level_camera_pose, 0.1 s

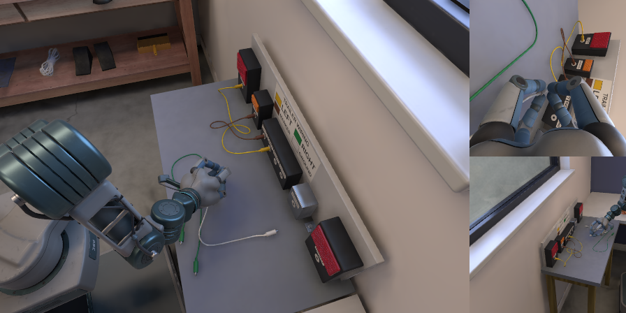R -47 684 388, 36 54 76, 80 -59 4, 10, tips 0 -18 157, 12 0 154, 0 11 154, -19 0 157. Base. Camera 1556, 0 84 54, 100 0 0
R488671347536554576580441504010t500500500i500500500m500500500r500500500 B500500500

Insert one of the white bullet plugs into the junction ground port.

R500668344564552557574439472000t500508496i494500497m500494497r515500493
